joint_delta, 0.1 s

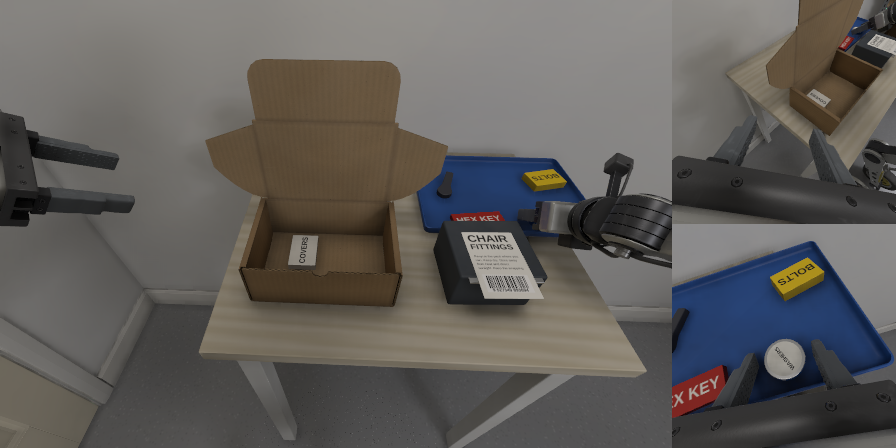R joints 64 69 -87 102 -152 42 70, 551 -367 20, 74 -8 -67, -10 -99 0, 65. L joints 4 53 23 128 -92 83 -31, 402 275 203, 55 -56 -62, -80 -57 -21, 64. Torso joints 340. Base. Head 2 46. Camera 120 3 434, 69 3 -72, 4 -100 0

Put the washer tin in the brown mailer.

R500500500500500500500497 B500500500
